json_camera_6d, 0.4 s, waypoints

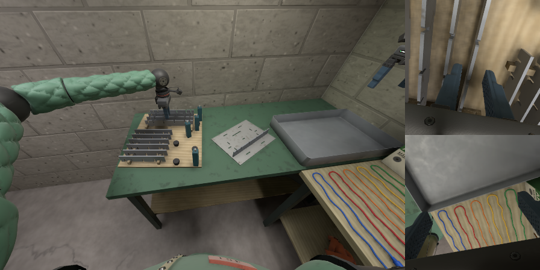R 694 -190 514, 0 72 69, 100 -2 2, 110. L -202 -118 799, 0 72 69, 0 69 -72, 28. Base. Head -2 43. Camera 572, 0 -72 -69
{"right": {"position": [0.694, -0.190, 0.514], "rotation": [-0.031, -0.693, 0.721, 1.000, -0.022, 0.022], "gripper": 0.110}, "left": {"position": [-0.202, -0.118, 0.799], "rotation": [1.000, -0.003, -0.002, 0.000, 0.690, -0.724], "gripper": 0.028}, "base": [0.000, 0.000, 0.000], "head": [-0.031, 0.759]}

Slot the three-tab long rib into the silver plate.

{"right": {"position": [0.694, -0.190, 0.514], "rotation": [-0.031, -0.693, 0.721, 1.000, -0.023, 0.021], "gripper": 0.110}, "left": {"position": [-0.202, -0.081, 0.835], "rotation": [1.000, -0.003, -0.001, 0.001, 0.691, -0.723], "gripper": 0.028}, "base": [0.000, 0.000, 0.000], "head": [-0.031, 0.759]}
